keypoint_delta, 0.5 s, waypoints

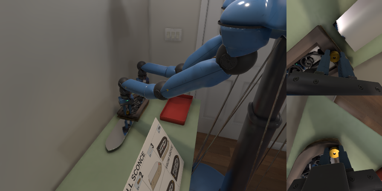R -30 709 1213, 0 100 0, 93 0 36, 24. L -136 708 940, 0 100 0, -93 0 -36, 24. Base. Camera 766, -2 53 85, 100 4 0

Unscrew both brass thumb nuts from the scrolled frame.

R499499501483501523518501475 L501501500482500524517499475 B500500500
